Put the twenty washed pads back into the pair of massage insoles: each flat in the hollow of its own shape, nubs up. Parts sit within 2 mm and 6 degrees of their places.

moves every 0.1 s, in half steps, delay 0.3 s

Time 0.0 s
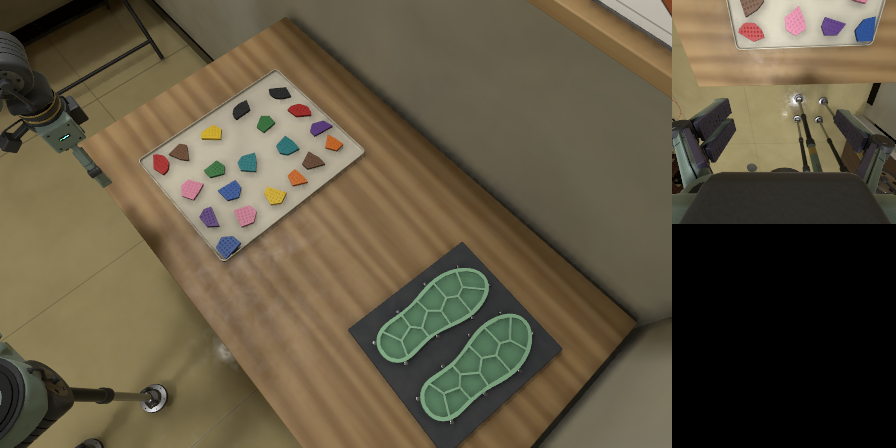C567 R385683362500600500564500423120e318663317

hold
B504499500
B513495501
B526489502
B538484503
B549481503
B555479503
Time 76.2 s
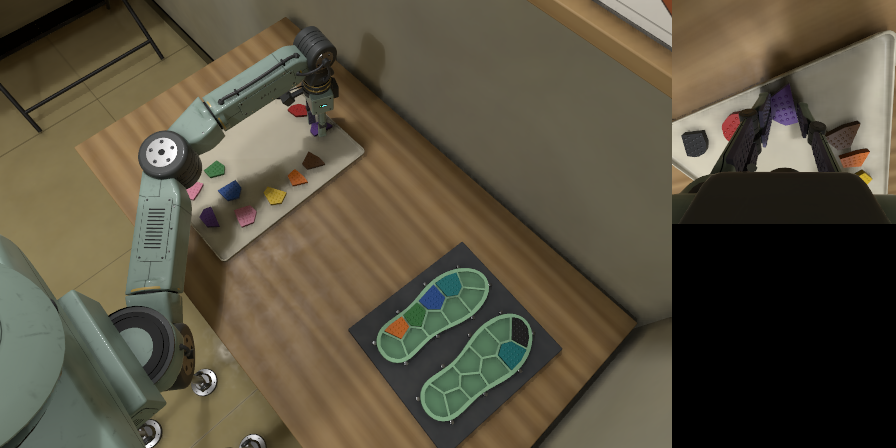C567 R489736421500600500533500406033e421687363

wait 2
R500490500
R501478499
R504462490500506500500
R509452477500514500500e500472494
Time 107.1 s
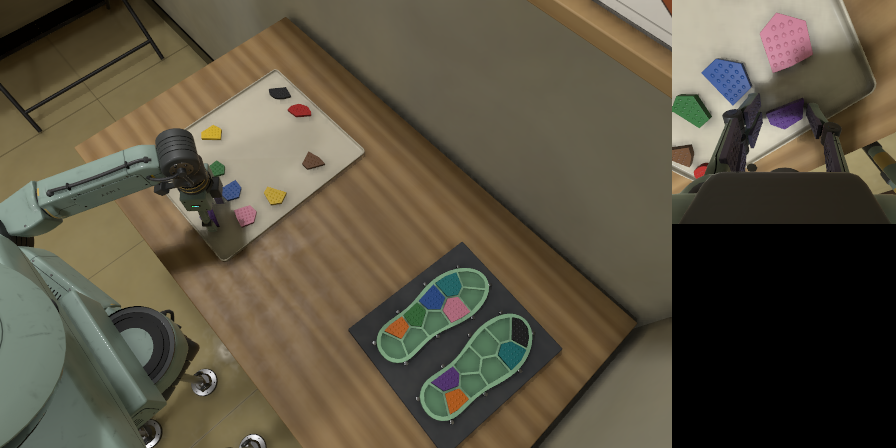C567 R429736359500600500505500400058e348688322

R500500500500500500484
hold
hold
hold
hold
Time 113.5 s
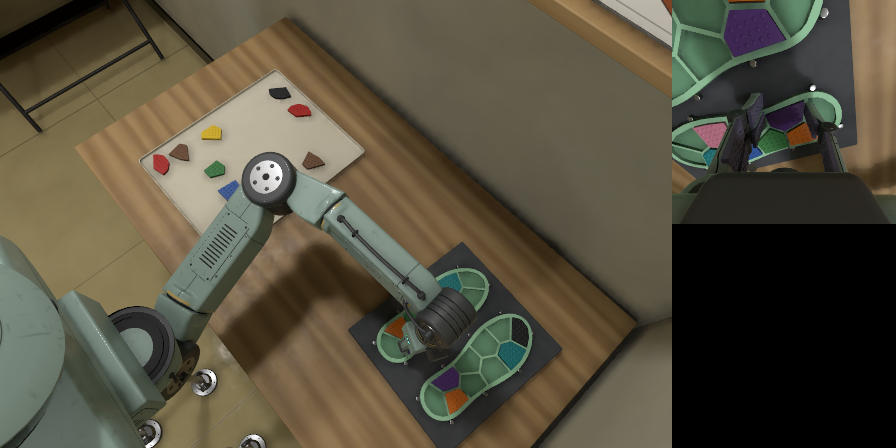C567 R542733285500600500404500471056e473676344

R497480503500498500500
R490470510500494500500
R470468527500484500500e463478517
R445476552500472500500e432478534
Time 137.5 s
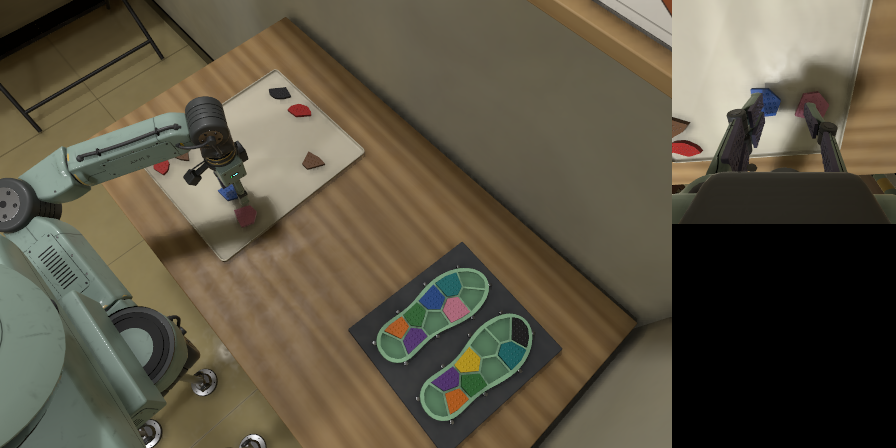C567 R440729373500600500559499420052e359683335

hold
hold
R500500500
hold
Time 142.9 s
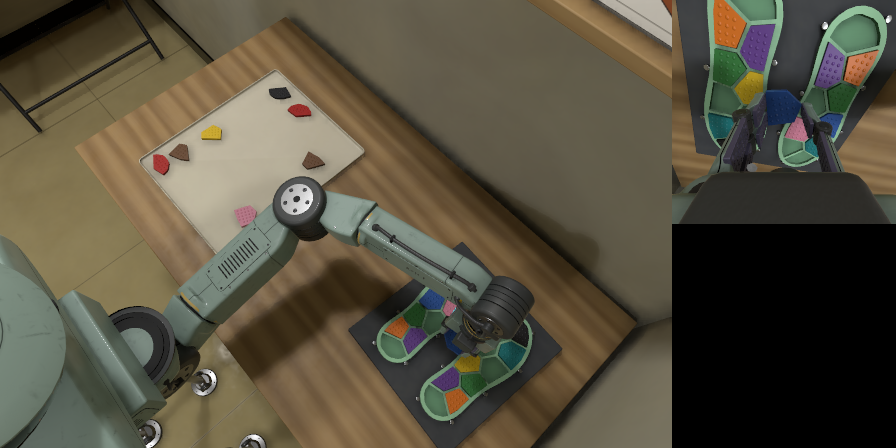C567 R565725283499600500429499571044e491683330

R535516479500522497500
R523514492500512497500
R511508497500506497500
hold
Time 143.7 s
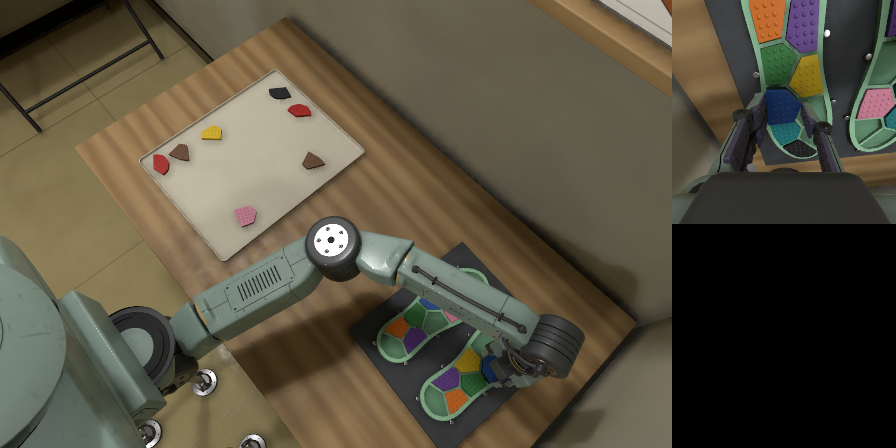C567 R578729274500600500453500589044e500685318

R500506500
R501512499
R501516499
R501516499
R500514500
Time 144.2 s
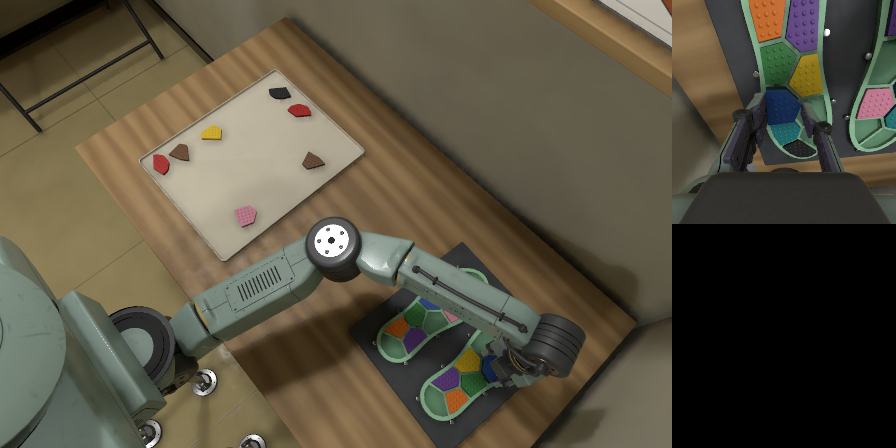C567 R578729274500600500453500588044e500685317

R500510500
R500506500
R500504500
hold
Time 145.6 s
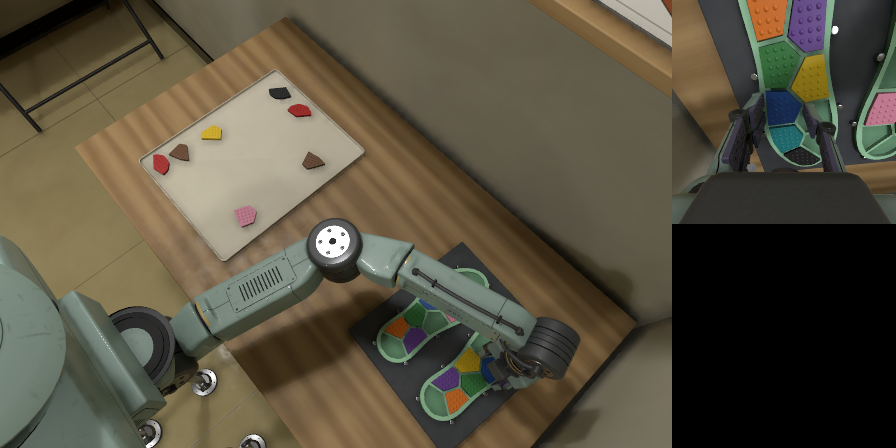C567 R578733274500600500453500588050e501687318

R469468528500494500500e479480532
R443478551500488500500e456484563
R422488572500484500508e434492587
R409494584499482501500e422502594
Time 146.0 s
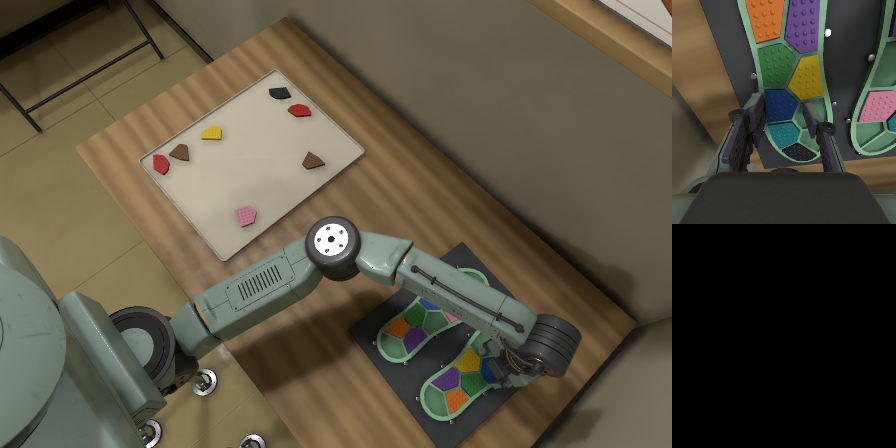C567 R577730275500600500453500588050e500686319

R400496590499480501500e407496594
R399500591500480503500e393476586
R399500591500480503500e391474574
R399500591500478503500e386488567
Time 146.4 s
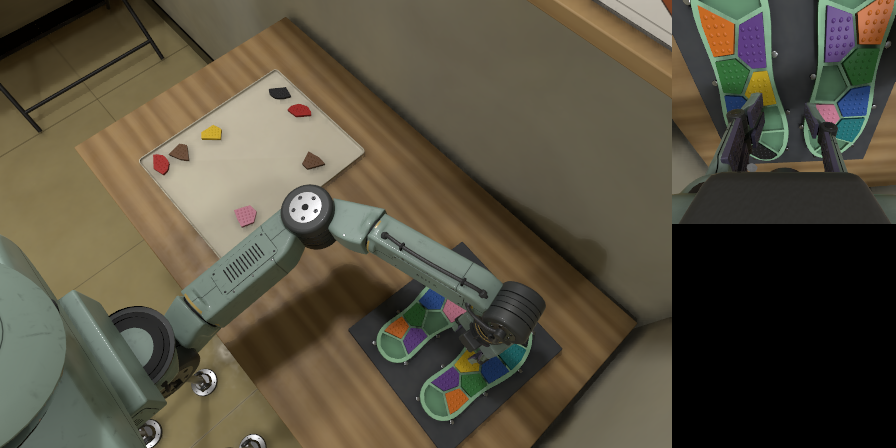C567 R560726290501600500443501582058e482684340

R400500590499480501500e386502559
R398500590500480503500e382506552
R396500591500480503500e381508542
R399500591500478503500e378510533
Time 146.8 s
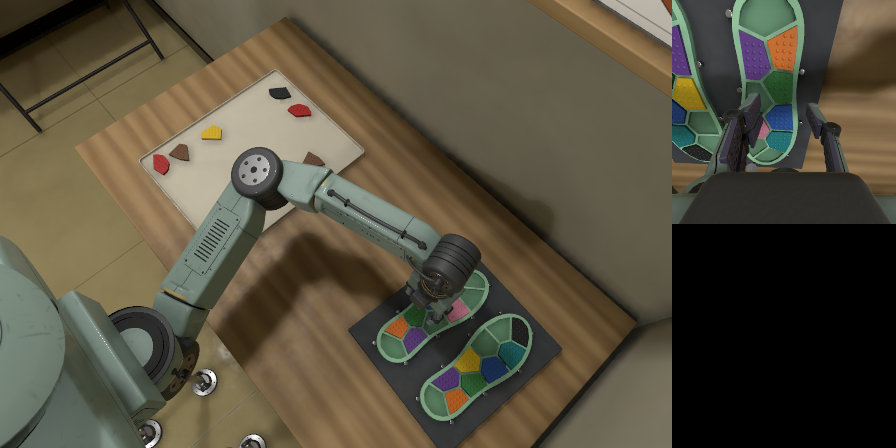C567 R542726307501600500433500574058e464681351

R402502588499480501500e374486518
R400502590499480501500e368474506
R400500590500480503500e376488499
R402500588500480503500e385506495
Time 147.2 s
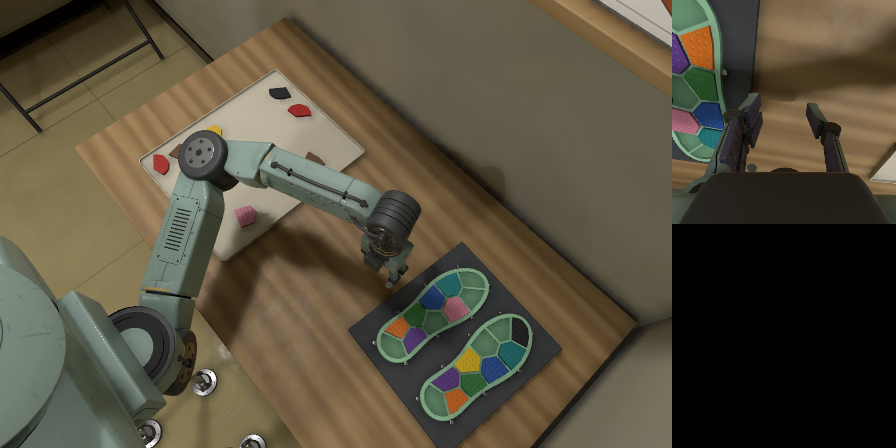C567 R519726328501600500421501562058e432681362

R400500590501480501500e388514489
R400500590501480501500e393514482
R400500590500480503500e398504474
R402500588499480501500e404480463
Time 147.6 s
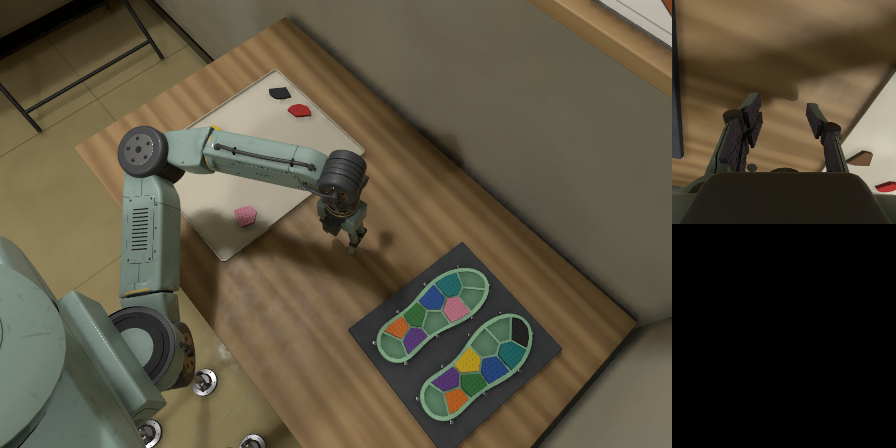C567 R498726347500600500413501550058e407681361

R400500590500480500500e410482460
R403500587501480501500e425496464
R403500587501480501500e438506469
R400500590501480501500e446510471
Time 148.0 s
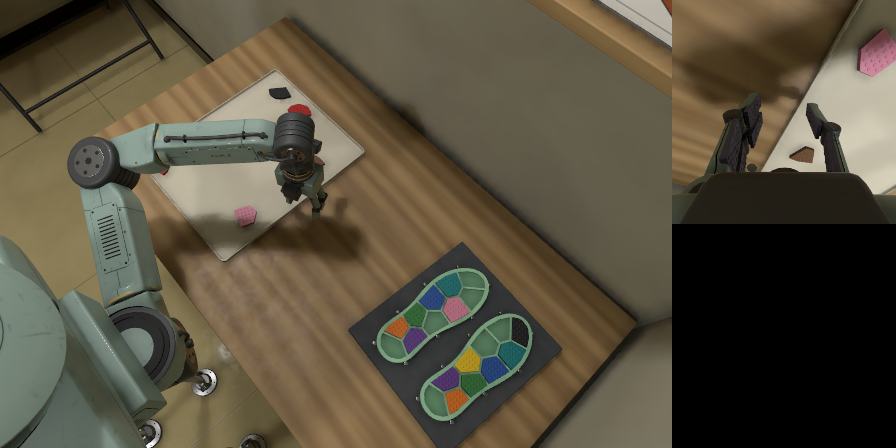C567 R479726363500600499408501538058e390681356

R400500590501480501500e455510474
R400500590501480501500e463508477
R405500589501480501500e469508480
R402500588501480501500e476506484
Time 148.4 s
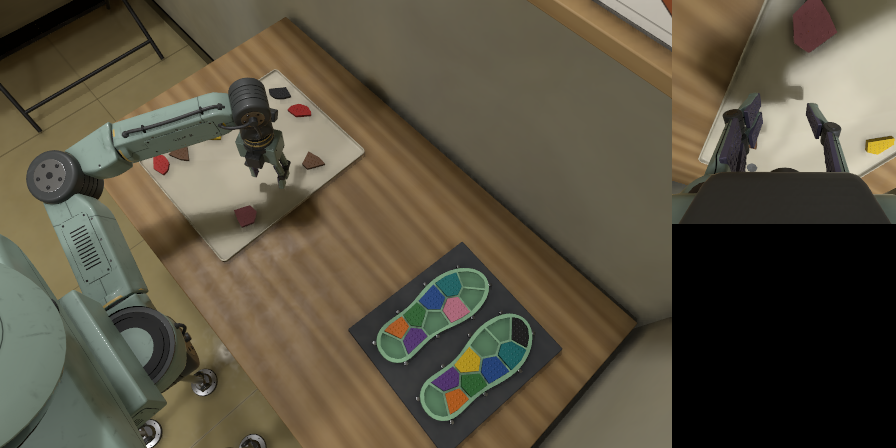C567 R459726382500600500403501525058e376681349

R406504584500482500500e486506491
R416510577501484501500e493506496
R429518567501484501500e499510501
R446522551501488501500e499512501
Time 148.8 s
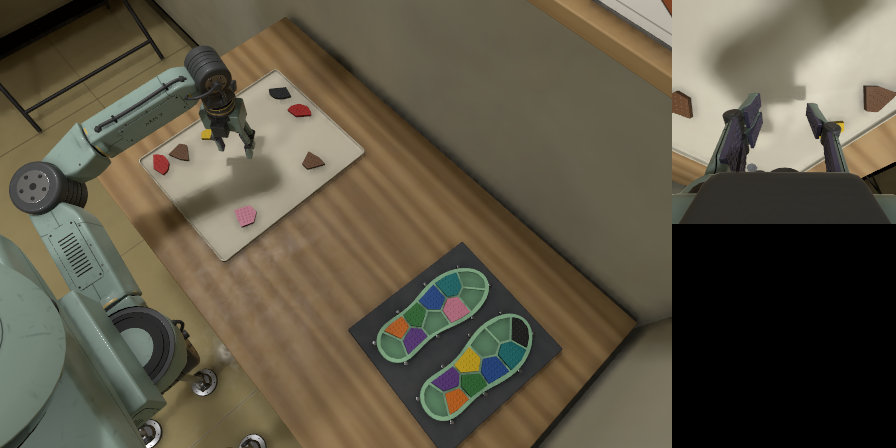C567 R438726401500600500400500510058e369683345

R467520532501494501500e500506500
R484512518e500504500
R496504507501498501500
hold
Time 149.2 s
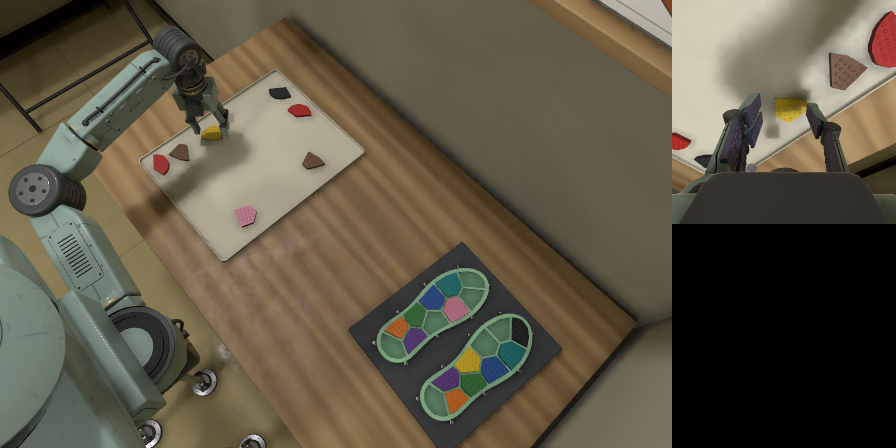C567 R421730415500600499400500499058e368685344

hold
hold
R500500500
hold
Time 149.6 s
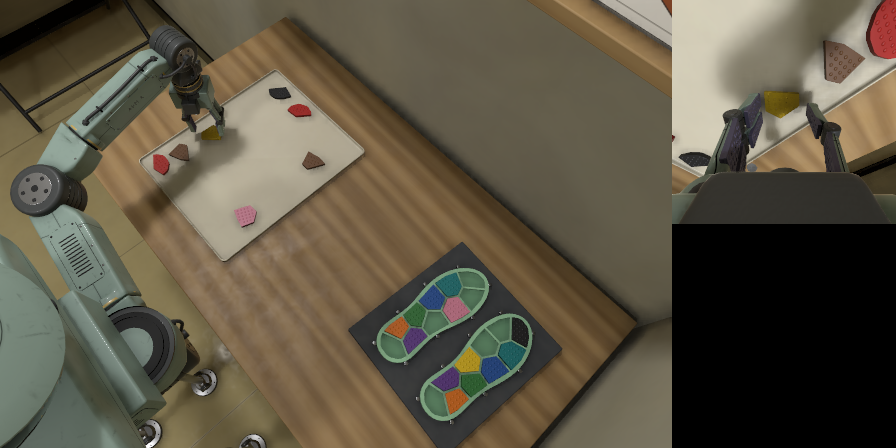C567 R420731417500600500400500497058e369686345

hold
R503508500
R504516501
R504522501
R501522501
R500514500
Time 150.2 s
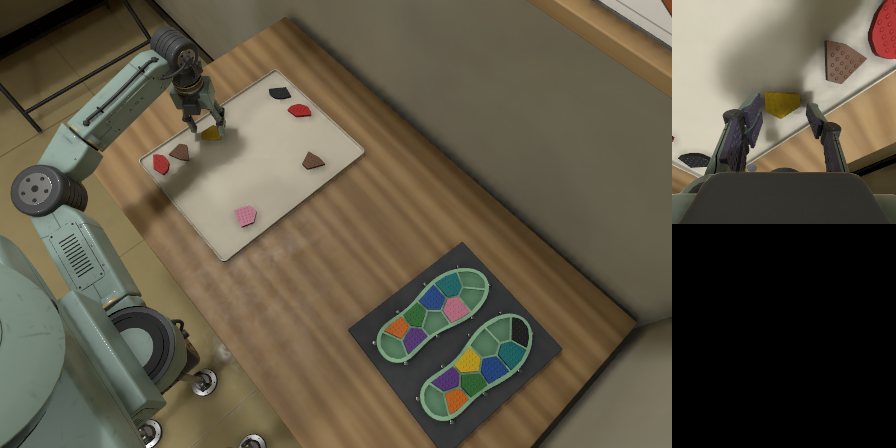C567 R420732417500600500400500498058e369686345

R500506500
R500502500
R500502500501502499484
hold
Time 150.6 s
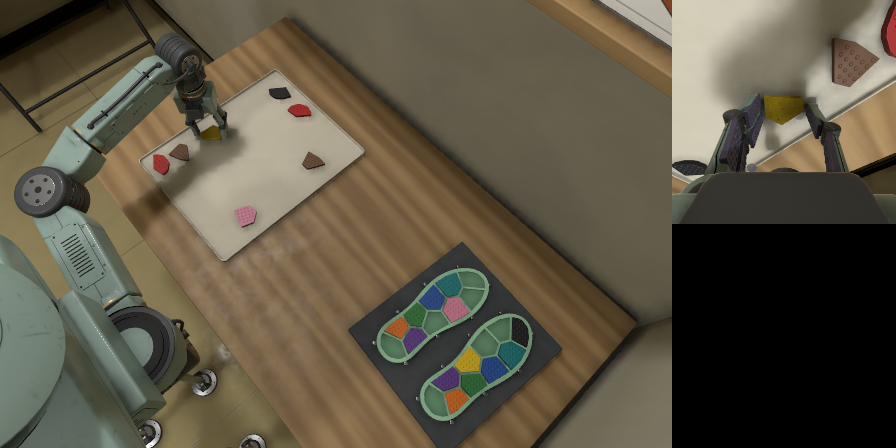C567 R421736417500600500400500498058e368688345

R500500500500500500500
hold
hold
hold
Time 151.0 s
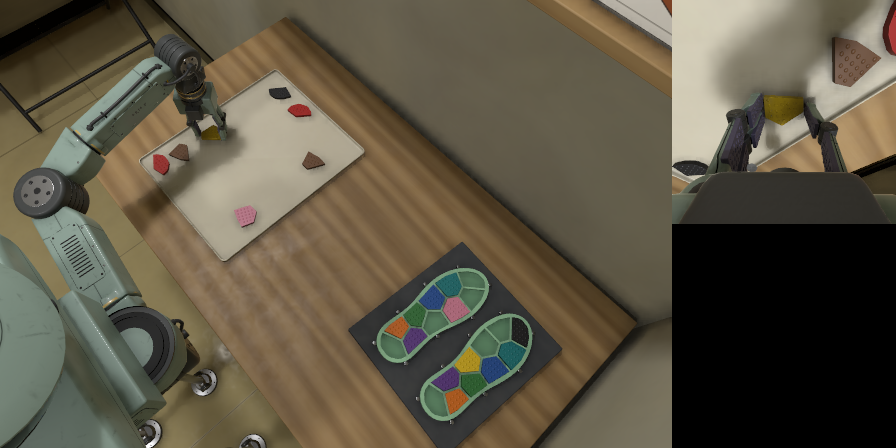C567 R421736417500600500400500498050e368689345

hold
R500500500500500500490
hold
hold
hold
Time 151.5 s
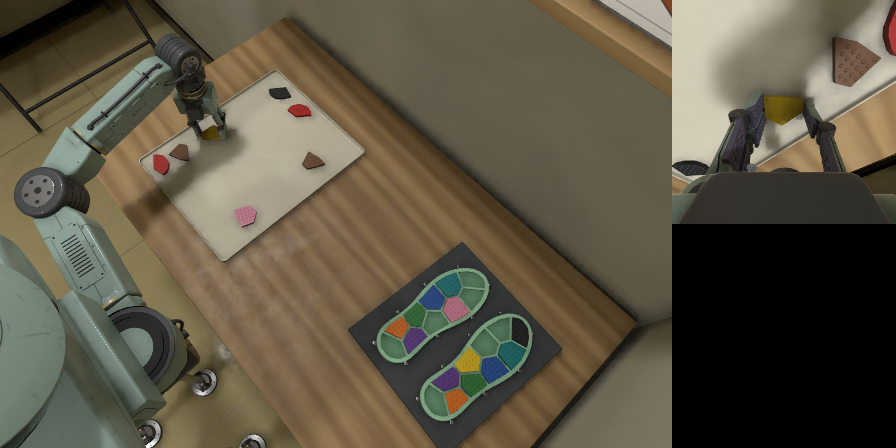C567 R421736417500600500400500498050e368689345

hold
R500490500
R501478499
R507462493e504476499
R517454483500498500500e504468496
R543458461500494500500
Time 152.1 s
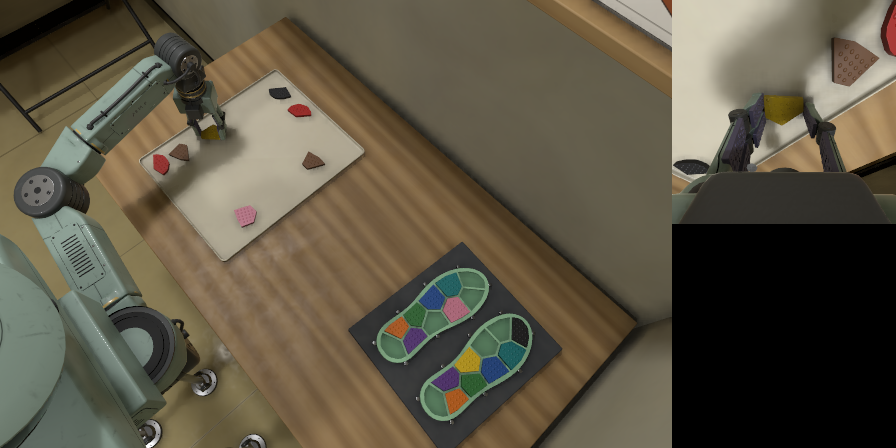C567 R421734417500600500400500498050e368688345

R568474438500492500500
R588488421500490500500e504490501
R592496414497490500500e511486506
R595500411497490500500e518486510
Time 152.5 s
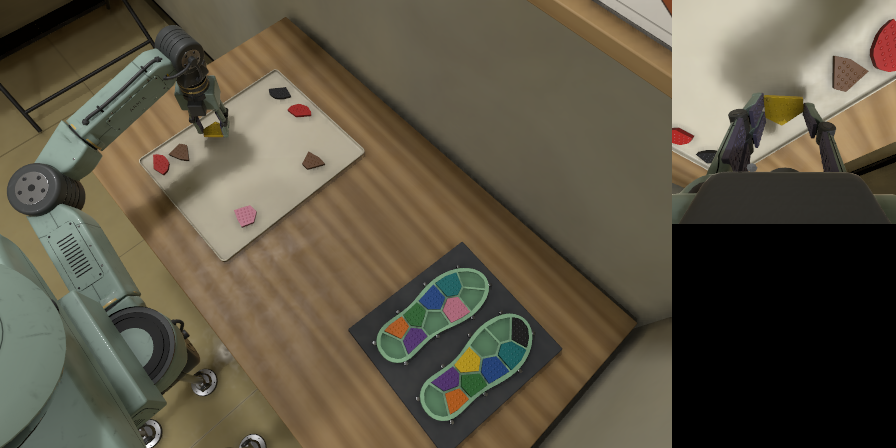C567 R429726409500600501400500495050e369683344

R600502410499490499500e525488514
R600500410499488499500e532488519
R600500410499488499500e542484523
R600500410499488499500e551482526
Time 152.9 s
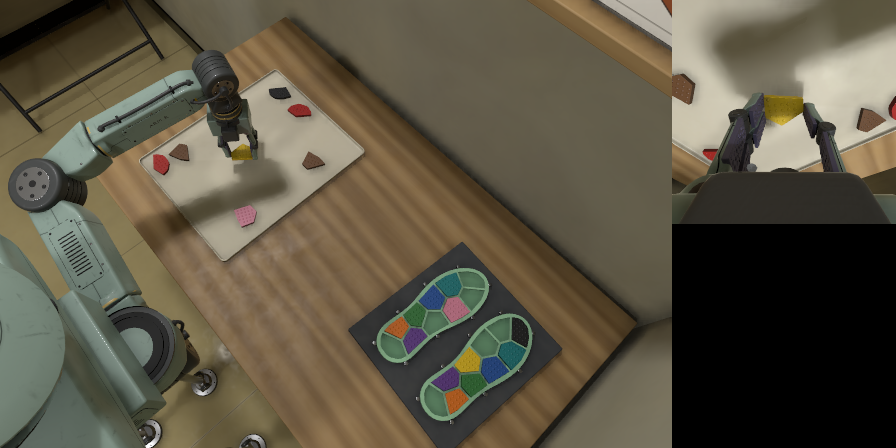C567 R449726391499600501401500487050e372680346

R600500410499490499500e561480527
R598500409499490499500e569478527
R597500410499490499500e576476526
R600500410499488499500e583476525
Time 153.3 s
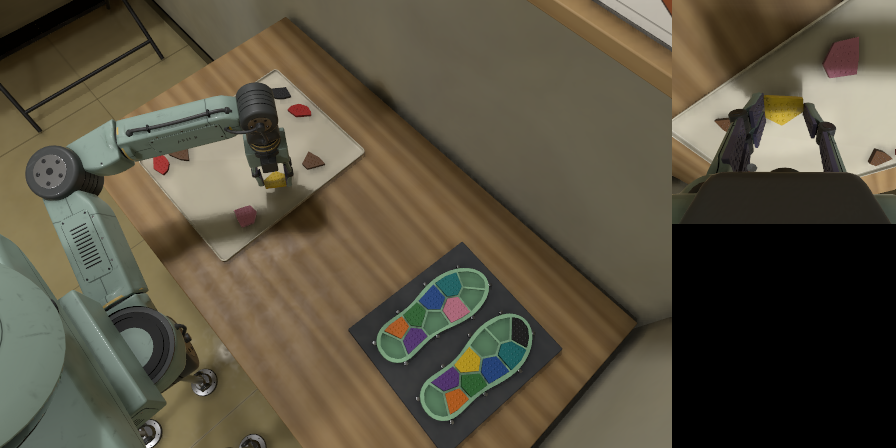C567 R470725372500600501402500479050e383676351

R598500412499488499500e590476520
R600500410499490499500e599480518
R598500412499490499500e607508523
R598500412499488499500e614514519
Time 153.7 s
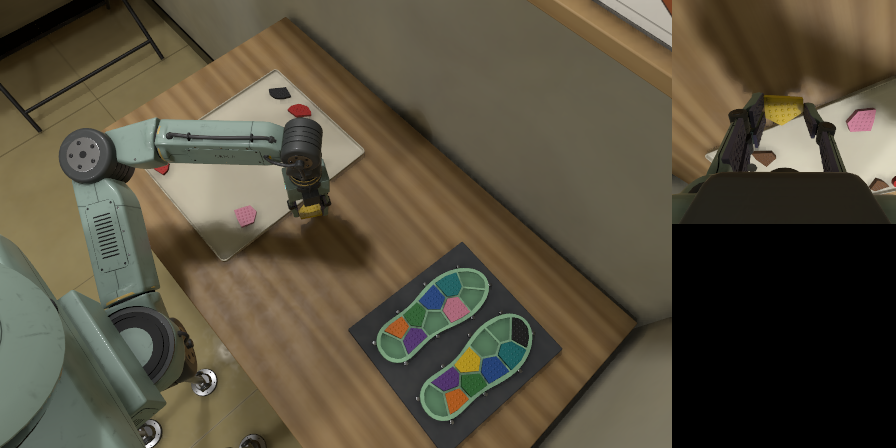C567 R488725355499600500404500472050e395672355

R598502412499488499500e617500505
R597500410501490499500e617484491
R598498409501490499500e625502487
R598500412500490497500e623518482
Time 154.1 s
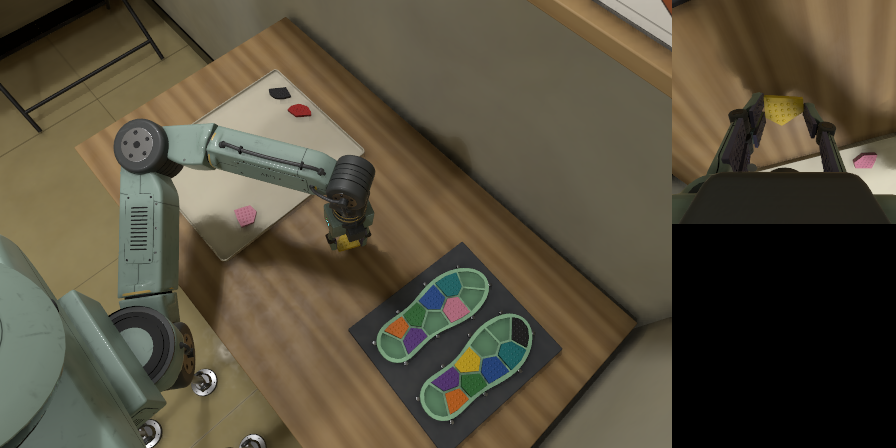C567 R508726337499600500407499464050e418671359

R598502412499488499500
R592500414499490499500
R584500423501490499500e596492455
R573504434500492497500e581494457
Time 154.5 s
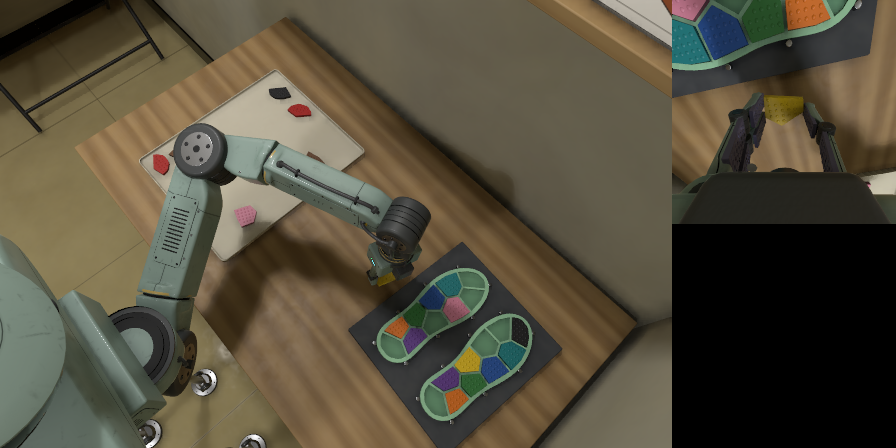C567 R529726318499600500410499457050e444671356

R561510445500494497500e567502462
R544514462500496497500e547508473
R530516476501496499500e530506482
R517512486e516504490
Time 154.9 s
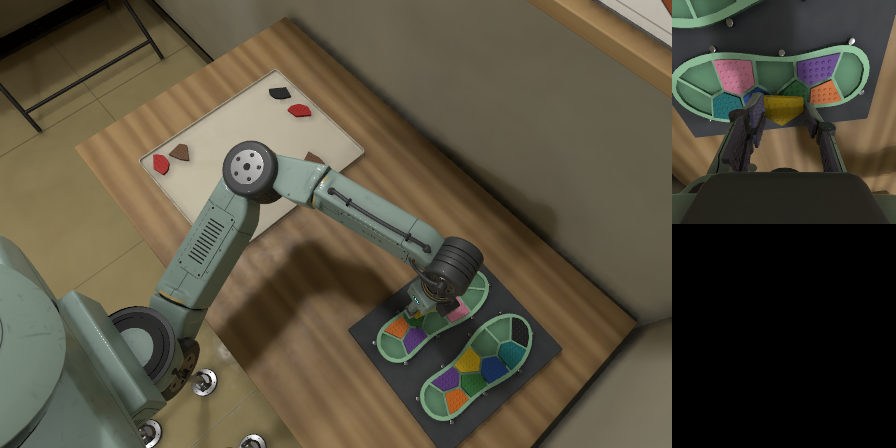C567 R547727300499600500413499450050e469671345

R507508493
hold
hold
hold
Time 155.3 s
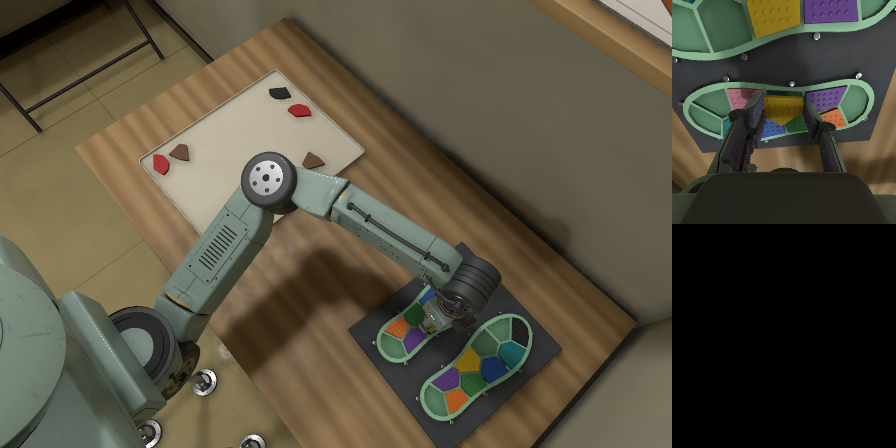C567 R552729297500600501414500449050e474672343

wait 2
R500504500
R500508500
R500510500
R500510500
R500508500
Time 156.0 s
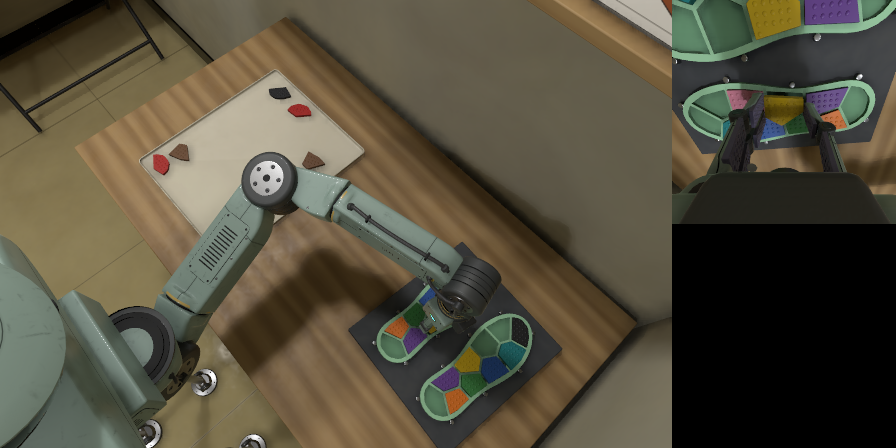C567 R551730297500600500414500449050e474673343

R500506500
R500504500
hold
hold
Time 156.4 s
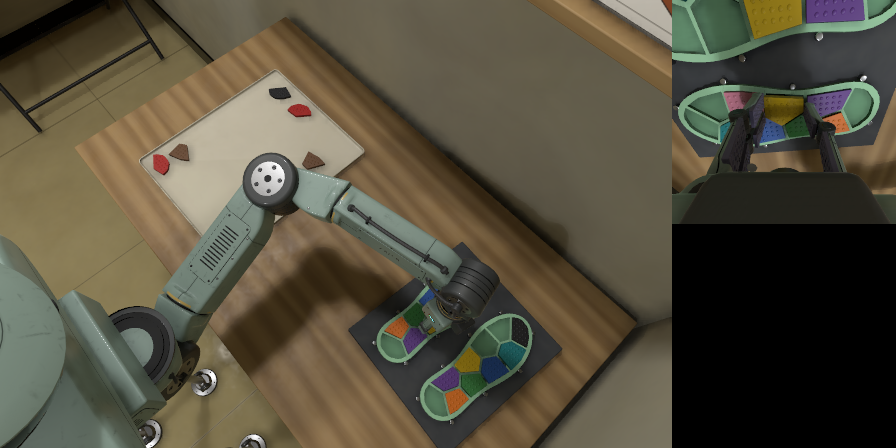C567 R551732297500600501414500449050e474673343

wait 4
R500500500
R500498500
R499500499
hold
R500504500
hold
R500504500
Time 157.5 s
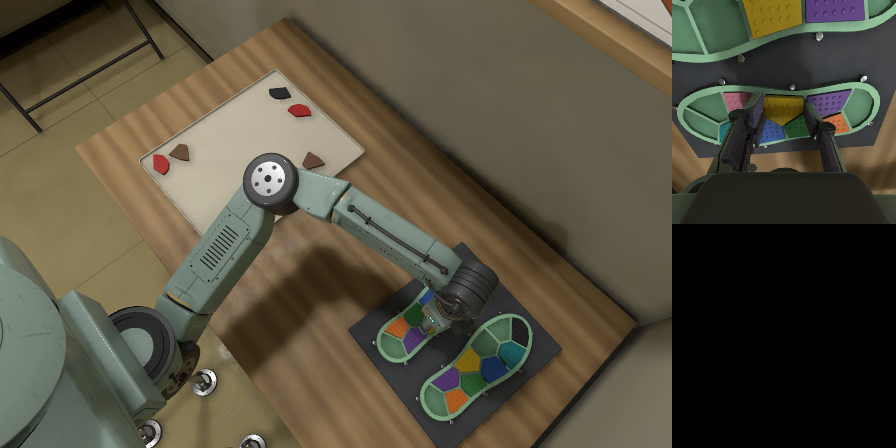C567 R551732296500600500414500449050e474674343

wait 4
R500504500500500500510
R500504500500500500506
hold
hold
hold
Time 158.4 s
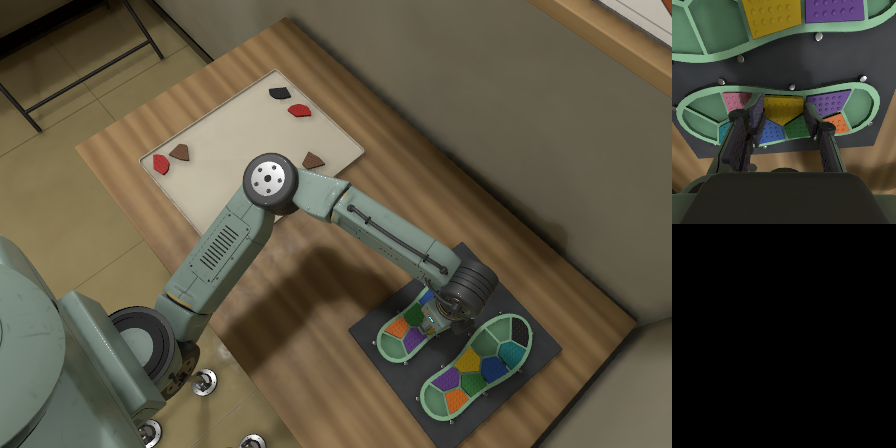C567 R551732296500600500414500449053e474674343

hold
R500498500
R500492500500498500500
R496480507500494500500
R486472523500486500500e479480507
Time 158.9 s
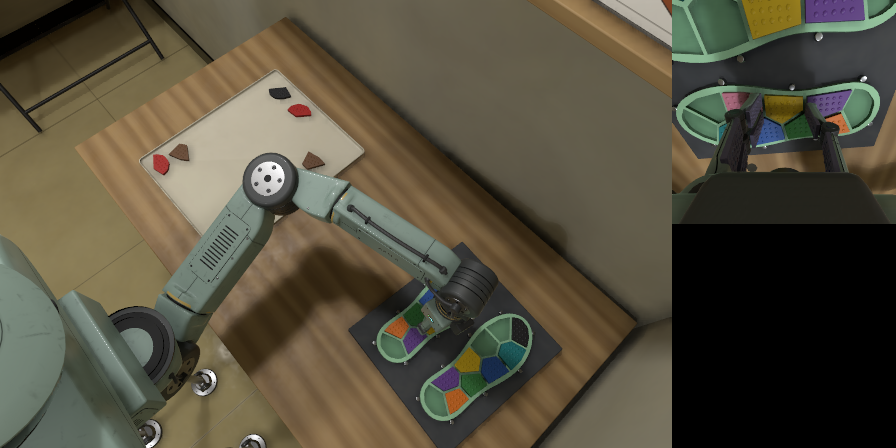C567 R551732296500600500414500449056e474674343

R469476554500468500500e450476524
R450486583500450500504e425480538
R436494603500436500500e412508550
R430498611499430501500e406520550
